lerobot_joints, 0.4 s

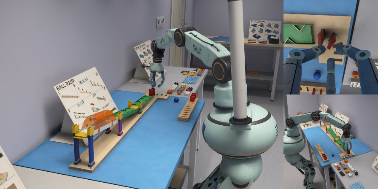R joints 48 64 44 10 69 66, 450 -497 82, 3 7 -100, -47 -88 -7, 26, tips 0 -21 147, 18 11 147, -18 11 146. Torso joints 272. Base. Camera -101 1548 679, 29 -91 -30, -95 -30 2
{"j1.pos": 47.8, "j2.pos": 63.7, "j3.pos": 44.1, "j4.pos": 10.3, "j5.pos": 68.9, "j6.pos": 66.4, "grip.pos": 18, "thumb_x.pos": 0.0, "thumb_y.pos": -21.1, "thumb_z.pos": 146.8, "index_x.pos": 17.7, "index_y.pos": 10.8, "index_z.pos": 146.9, "middle_x.pos": -18.0, "middle_y.pos": 10.6, "middle_z.pos": 146.5, "t1.pos": 272.0, "forward.pos": 0.0, "left.pos": 0.0, "turn_left.pos": 0.0}

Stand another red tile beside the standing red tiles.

{"j1.pos": 51.9, "j2.pos": 48.9, "j3.pos": 74.4, "j4.pos": 10.9, "j5.pos": 54.0, "j6.pos": 49.7, "grip.pos": 19, "thumb_x.pos": 0.0, "thumb_y.pos": -21.5, "thumb_z.pos": 146.8, "index_x.pos": 18.5, "index_y.pos": 11.1, "index_z.pos": 147.1, "middle_x.pos": -18.8, "middle_y.pos": 10.9, "middle_z.pos": 146.5, "t1.pos": 272.1, "forward.pos": 0.1, "left.pos": -0.1, "turn_left.pos": 0.0}
